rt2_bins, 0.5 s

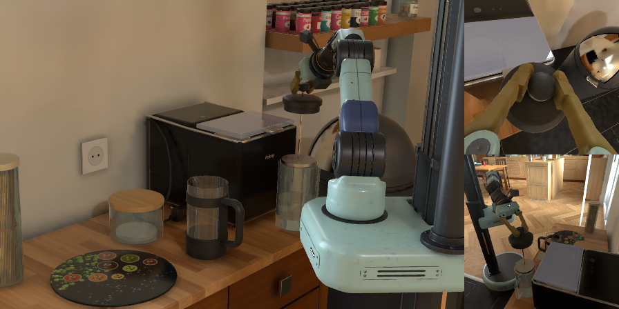R 62 -546 864, 21 -79 -57, -97 -26 0, 23. Camera 406 1219 1221, -10 -95 -29, -100 9 3

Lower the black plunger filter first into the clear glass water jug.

0 128 128 124 130 127 128 255
